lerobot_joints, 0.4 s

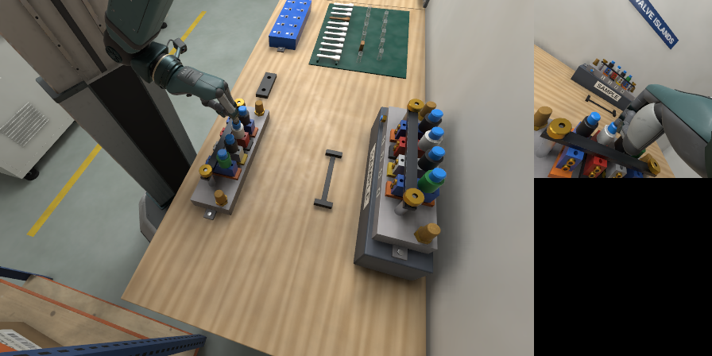R joints -16 90 136 -109 6, 349 104 121, 41 18 -89, 88 18 44, 0, tips 21 44 80, 17 49 125, 6 44 75. Torso joints 884. Base. Camera 679 -115 524, -37 34 -86, 73 68 -5
{"j1.pos": -16.4, "j2.pos": 89.7, "j3.pos": 135.6, "j4.pos": -108.5, "j5.pos": 5.6, "grip.pos": 0, "thumb_x.pos": 21.2, "thumb_y.pos": 43.8, "thumb_z.pos": 80.3, "index_x.pos": 17.1, "index_y.pos": 49.2, "index_z.pos": 124.6, "middle_x.pos": 5.9, "middle_y.pos": 43.6, "middle_z.pos": 74.6, "t1.pos": 884.2, "forward.pos": 0.0, "left.pos": 0.0, "turn_left.pos": 0.0}

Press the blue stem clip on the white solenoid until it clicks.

{"j1.pos": -16.3, "j2.pos": 91.6, "j3.pos": 133.4, "j4.pos": -107.9, "j5.pos": 5.6, "grip.pos": 0, "thumb_x.pos": 21.3, "thumb_y.pos": 44.3, "thumb_z.pos": 80.9, "index_x.pos": 17.4, "index_y.pos": 47.4, "index_z.pos": 124.5, "middle_x.pos": 5.9, "middle_y.pos": 43.6, "middle_z.pos": 74.5, "t1.pos": 883.5, "forward.pos": -0.2, "left.pos": 0.0, "turn_left.pos": 0.0}
